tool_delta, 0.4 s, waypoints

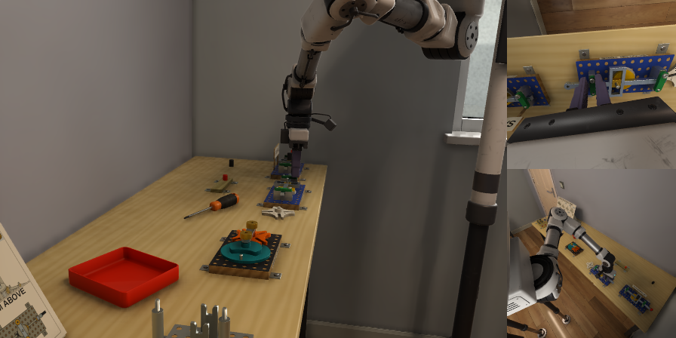R 121 294 1236, -1 100 -1, -3 -1 -100, 15. Base. Camera 350, 1 23 97, 100 -3 0

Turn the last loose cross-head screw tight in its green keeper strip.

R501500500500501395500 B500500500
